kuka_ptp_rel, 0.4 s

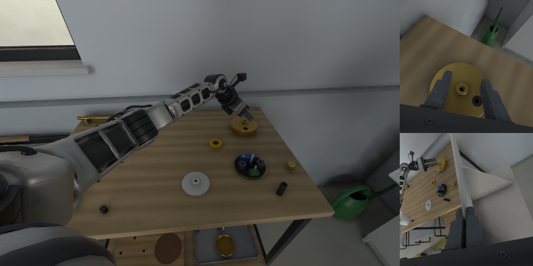R joints 119 68 -96 50 -46 99 -27, 481 -454 1151, 34 68 -65, 50 -72 -49, 3. L joints 63 25 -47 53 -110 56 -25, 699 180 875, 56 -42 -71, -60 -80 0, 44. Torso joints 357. Base. Head 31 39. Camera 114 44 1242, 67 40 -63, 52 -86 0

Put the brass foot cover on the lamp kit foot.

R: GRIP(0.0)
L: PTP_REL {A1 -0.03, A2 -0.13, A3 0.06, A4 -0.55, A5 0.18, A6 -0.19, A7 -0.52}
